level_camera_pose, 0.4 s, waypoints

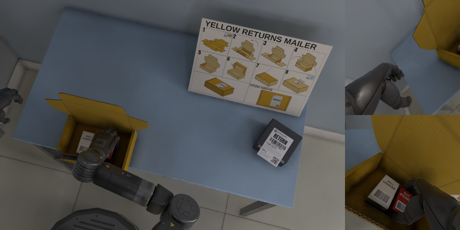R -234 1264 310, -1 100 -1, 23 1 97, 65, tips 15 8 124, 21 88 125, 4 88 125, -13 88 122, -27 84 109. L -529 1185 419, 1 100 7, -42 7 -91, 57, tips 15 -11 124, 21 -83 125, 4 -83 125, -12 -83 121, -27 -85 109. Base. Camera 2082, 1 95 32, 100 -1 0
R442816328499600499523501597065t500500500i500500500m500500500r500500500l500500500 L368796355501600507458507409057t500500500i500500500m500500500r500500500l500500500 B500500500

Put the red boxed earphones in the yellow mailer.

R442817328499600500523501597050t499514499i500492500m500496500r500497500 L368796355501600507458507409058t500499500i501499500l500501500
